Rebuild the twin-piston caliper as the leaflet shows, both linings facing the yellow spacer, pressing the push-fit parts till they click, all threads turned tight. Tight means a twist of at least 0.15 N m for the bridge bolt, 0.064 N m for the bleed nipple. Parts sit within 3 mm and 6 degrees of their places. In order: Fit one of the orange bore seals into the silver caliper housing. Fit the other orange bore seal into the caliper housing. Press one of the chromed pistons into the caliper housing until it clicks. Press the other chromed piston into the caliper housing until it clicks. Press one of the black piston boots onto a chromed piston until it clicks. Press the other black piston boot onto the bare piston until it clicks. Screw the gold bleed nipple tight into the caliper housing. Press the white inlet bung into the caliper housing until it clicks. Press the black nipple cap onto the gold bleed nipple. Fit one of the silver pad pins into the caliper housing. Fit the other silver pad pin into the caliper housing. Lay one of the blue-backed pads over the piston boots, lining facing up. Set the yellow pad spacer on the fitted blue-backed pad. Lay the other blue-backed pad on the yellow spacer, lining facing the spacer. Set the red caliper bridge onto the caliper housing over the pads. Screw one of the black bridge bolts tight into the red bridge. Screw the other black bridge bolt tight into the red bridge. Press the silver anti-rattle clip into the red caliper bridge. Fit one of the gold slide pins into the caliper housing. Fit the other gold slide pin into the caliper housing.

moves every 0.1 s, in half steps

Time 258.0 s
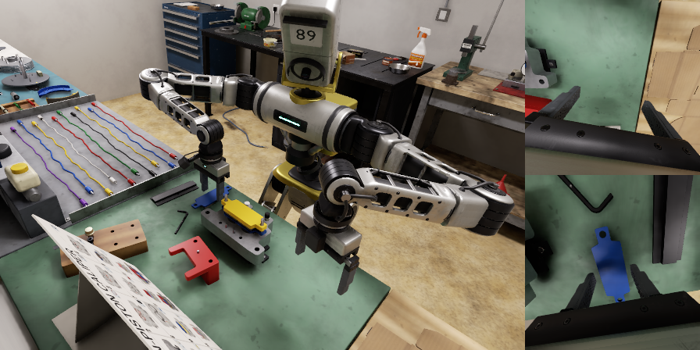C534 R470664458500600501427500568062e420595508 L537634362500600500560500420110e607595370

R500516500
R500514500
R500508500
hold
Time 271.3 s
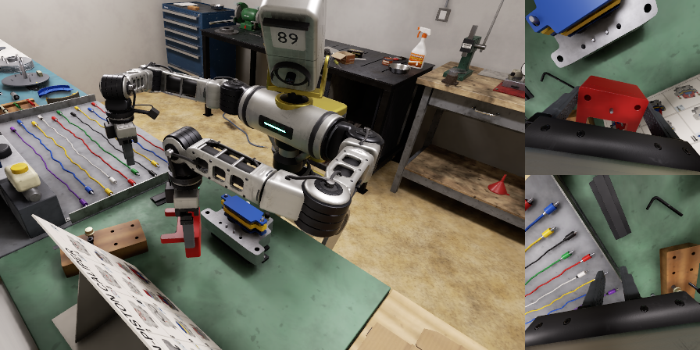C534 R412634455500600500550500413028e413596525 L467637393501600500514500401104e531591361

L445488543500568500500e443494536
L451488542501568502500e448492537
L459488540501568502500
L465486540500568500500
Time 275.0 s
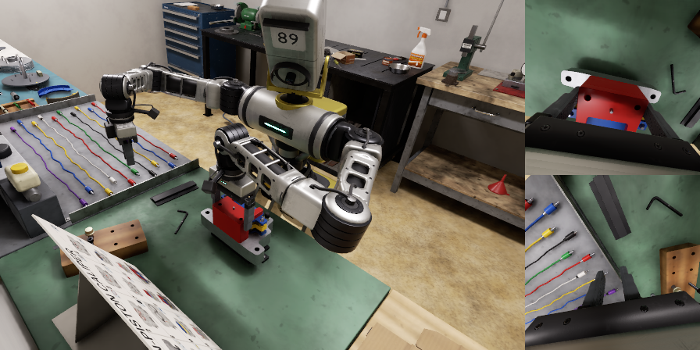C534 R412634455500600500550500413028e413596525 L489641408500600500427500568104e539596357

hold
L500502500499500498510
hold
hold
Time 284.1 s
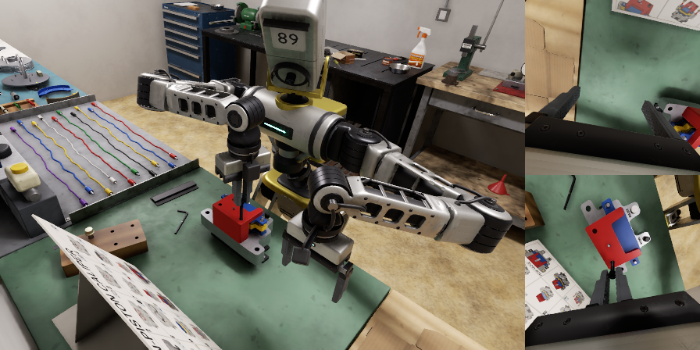C534 R495623400499600500585501553012e440577445 L531634356501600500427500568110e601597361

R500540500
R500540500
R500538500
R500528500
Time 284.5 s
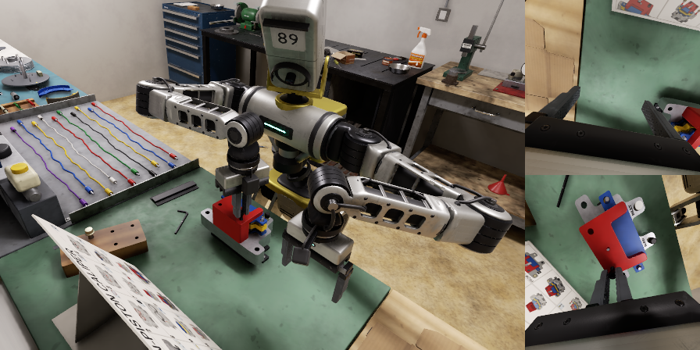C534 R495633400499600500585501553012e439582445 L531634356501600500427500568110e601597361

R500516500
hold
hold
R500502500500544500500
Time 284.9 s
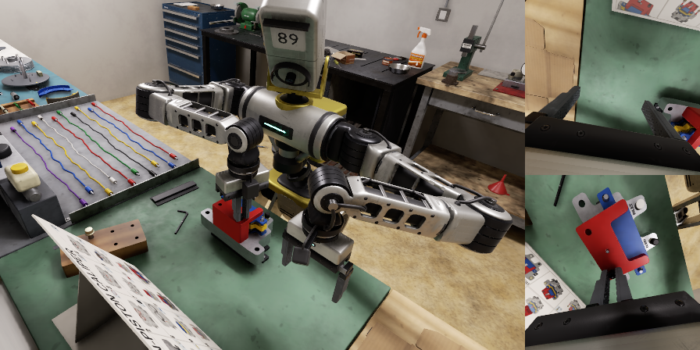C534 R495635400499600500585501553012e438583444 L531634356501600500427500568110e601597361

R500502500500588500500
R500502500498606501500
R500502500498608501500e503476505
R500500500499608498500
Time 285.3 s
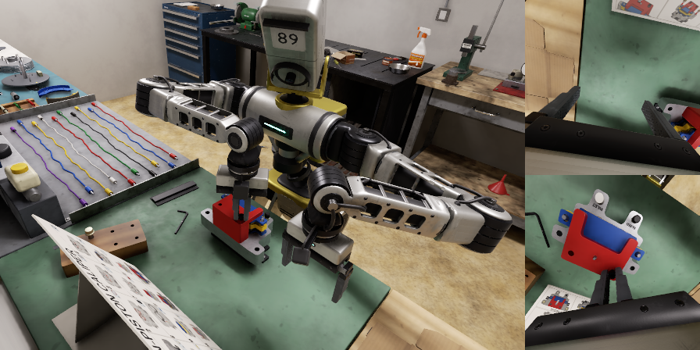C534 R495635400499600500599501485012e439579445 L531634356501600500427500568110e601597361

R500500500500608500500
R500500500500608500500
R500500500498606501500
R500500500498606501500e506474507
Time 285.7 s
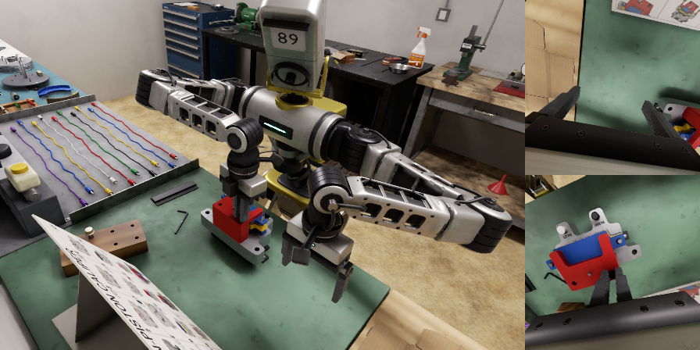C534 R495635400499600500566501425012e440575446 L531634356501600500427500568110e601597361

R500500500498608499500
R500500500498608499500
R500500500498608501500
R500500500498608501500e512472505
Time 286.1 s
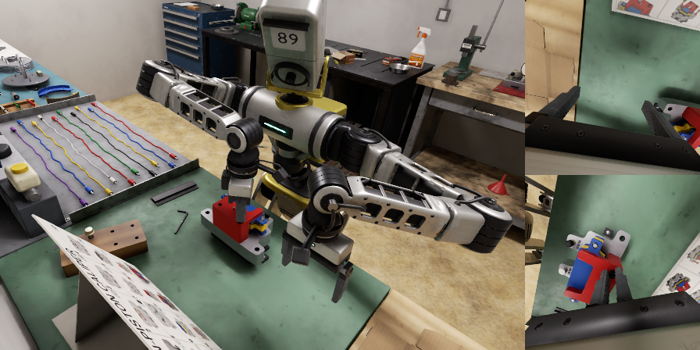C534 R495635401499600500483500401012e441570447 L531634356501600500427500568110e601596361

R500500500498606501500
R500500500498606501500
R500500500498608501500e517470508
R500500500498608501500
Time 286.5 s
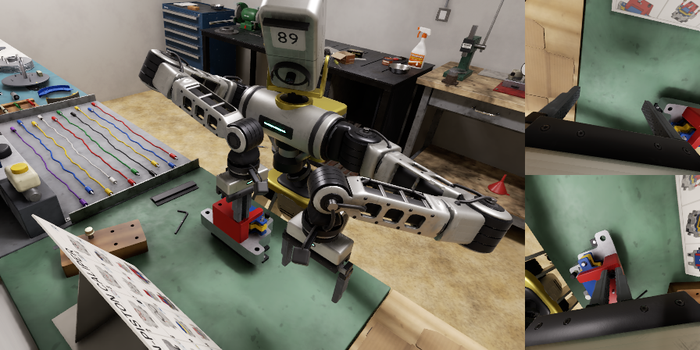C534 R495635401499600500424499435012e444564449 L531634356501600500427500568110e601596361

R500500500498608501500
R500500500498608501500e521468509
R500500500498608501500
R500500500500606500500
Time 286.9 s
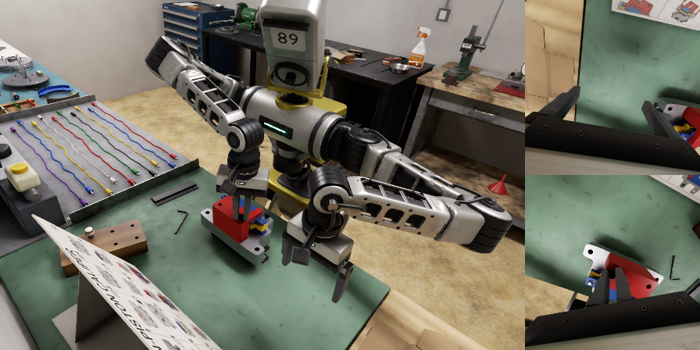C534 R495635401499600499402499519012e448558451 L531634356501600500427500568110e601597361

R500500500499606498500e527468509
R500500500498608499500
R500500500498608501500
R500500500500608500500
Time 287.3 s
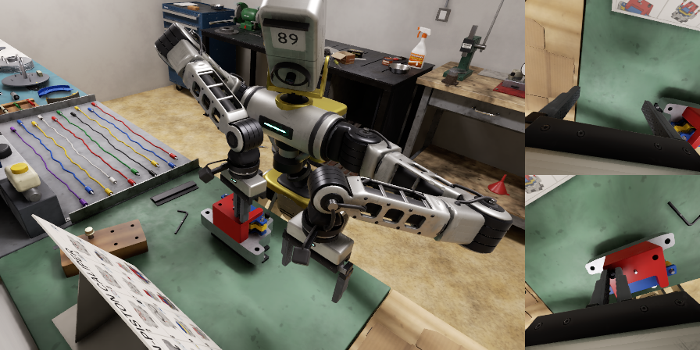C534 R495635401499600499445500583012e455551453 L531634356501600500427500568110e601596361

R500500500500606500500
R500500500500606500500
R500500500500600500500
R500498500498564501500
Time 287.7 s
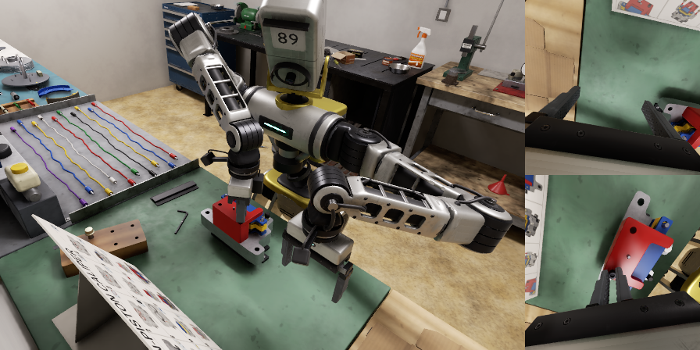C534 R495635400499600500519500598012e463545454 L531634356501600500427500568110e601596361

hold
R500498500500504500500
R500498500500500500500
R500500500500500500510
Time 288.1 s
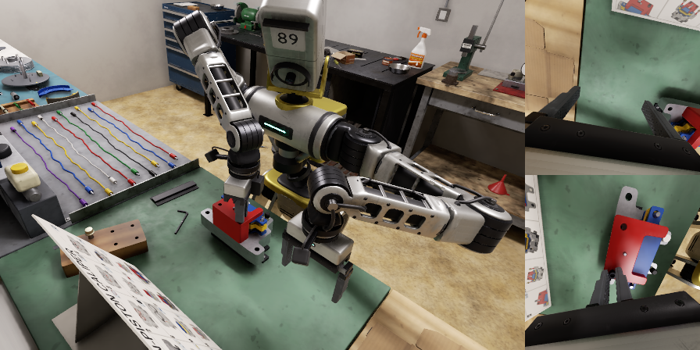C534 R495635400499600500529500596012e464544455 L531634356501600500427500568110e601596361

hold
hold
hold
R500500500500492500500
